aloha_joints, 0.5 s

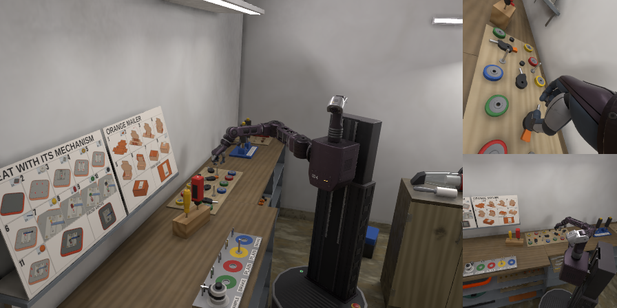R joints 83 116 -86 95 106 -52 -21, 291 -568 113, 0 0 -100, 100 -8 0, 10, tips 14 23 91, 14 56 92, 5 36 62, -8 34 55, -18 33 50. Torso joints 557. Base. Camera 1469 925 817, -61 -72 -32, -77 64 4
[1.447, 2.029, -1.507, 1.663, 1.842, -0.903, -0.373, 0.13, 0.014, 0.023, 0.091, 0.014, 0.056, 0.092, 0.005, 0.036, 0.062, -0.008, 0.034, 0.055, -0.018, 0.033, 0.050, 0.557, 0.000, 0.000, 0.000]

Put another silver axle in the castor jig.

[1.530, 1.995, -1.579, 1.276, 2.025, -1.031, -0.766, 0.13, 0.014, 0.022, 0.091, 0.014, 0.056, 0.092, 0.005, 0.036, 0.062, -0.008, 0.034, 0.055, -0.018, 0.033, 0.050, 0.557, 0.000, 0.000, 0.000]
